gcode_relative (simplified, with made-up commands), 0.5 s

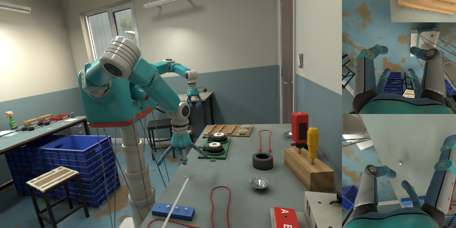R 383 -290 71, -3 -1 -100, 45 -89 -1, 20, tips 0 -17 111, 96 0 109, 0 17 111, -96 0 108. L 310 401 151, -1 0 -100, 65 -76 0, 64, tips 0 39 123, 39 0 123, 0 -38 123, -39 0 123. Base. Camera 605 -1033 453, -31 93 -23, 95 28 -13

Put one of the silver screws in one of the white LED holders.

T1 G91 G1 X1.8 Y-3.0 Z-6.7 A0.4 B-0.7 C38.6 S19.9
T2 G91 G1 X0.0 Y0.0 Z0.0 A0.0 B0.0 C0.0 S64.1
